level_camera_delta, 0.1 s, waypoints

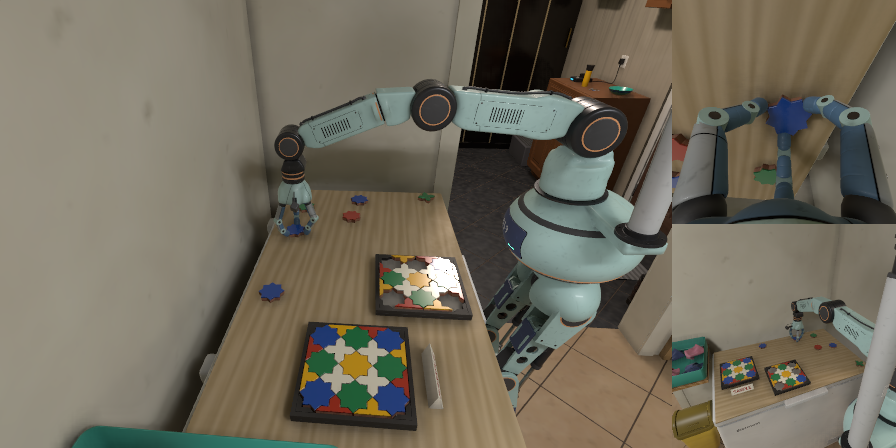R -117 563 897, 0 100 0, -91 0 41, 47, tips 0 -30 147, 28 17 147, -28 16 147. Base. Camera 591, -1 52 85, 100 1 0

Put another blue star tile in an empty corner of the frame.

R500500500501500500485t500504498i494496498m505496498 B500500500
